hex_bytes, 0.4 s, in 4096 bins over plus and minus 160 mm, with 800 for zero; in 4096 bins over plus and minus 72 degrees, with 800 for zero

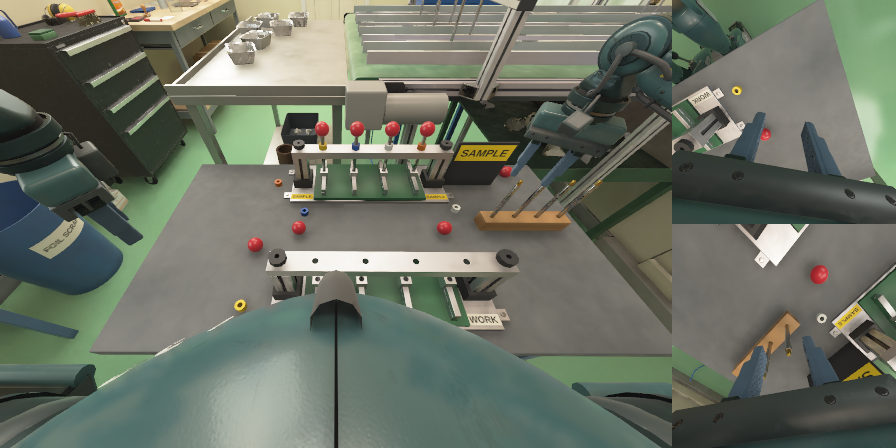R 397 292 361, 0 100 -1, -82 0 57, 45. L -317 262 205, 0 100 0, -77 0 64, 45. Base. Head 0 52. Camera 484, 0 78 62, 100 0 0

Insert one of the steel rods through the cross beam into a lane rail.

6F680486780780063A9859369B67988037FF4A6981800800800800800
